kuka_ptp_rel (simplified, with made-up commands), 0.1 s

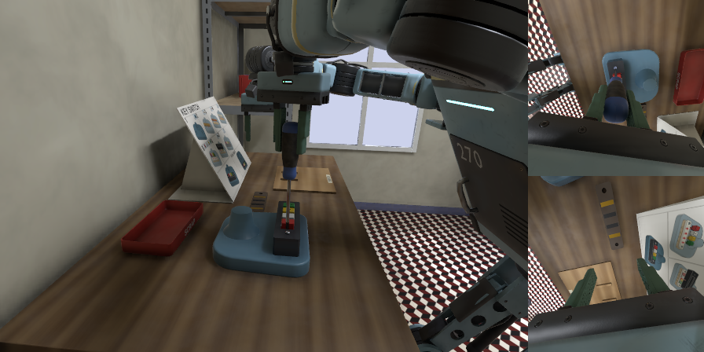R joints 121 40 -84 83 -87 100 -46, 574 -257 184, -1 0 -100, 100 0 -1, 66. L joints 134 27 -90 96 106 -96 -42, 489 96 242, -1 0 -100, 92 -38 0, 29. Torso joints 407. Base. Camera 487 644 364, 8 -95 -31, -100 -9 2

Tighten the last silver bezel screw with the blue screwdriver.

R: PTP_REL {A1 0.10, A2 0.02, A3 0.04, A4 -0.01, A5 0.03, A6 0.06, A7 -0.02}
L: PTP_REL {A1 0.86, A2 -0.02, A3 -0.86, A4 0.13, A5 0.57, A6 0.58, A7 12.42}
L: GRIP(0.0)
